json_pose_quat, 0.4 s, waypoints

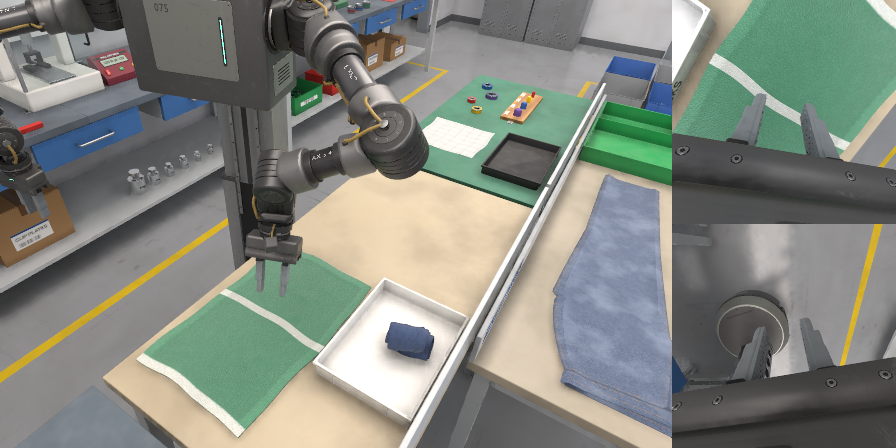R 371 -372 991, -1 1 -100, -8 -100 -1, 36. L 411 286 974, 34 3 -94, 9 -100 0, 40. Base. Camera 1043 607 1692, -76 -22 -61, -30 95 3
{"right": {"position": [0.371, -0.372, 0.991], "rotation": [0.003, -0.999, 0.042, 0.005], "gripper": 0.036}, "left": {"position": [0.411, 0.286, 0.974], "rotation": [0.009, -0.984, -0.042, -0.172], "gripper": 0.040}, "base": [0.000, 0.000, 0.000]}

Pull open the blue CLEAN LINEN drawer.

{"right": {"position": [0.368, -0.371, 0.993], "rotation": [0.003, -0.999, 0.038, 0.002]}, "left": {"position": [0.407, 0.287, 0.975], "rotation": [0.006, -0.984, -0.042, -0.172]}, "base": [0.015, 0.000, -0.026]}
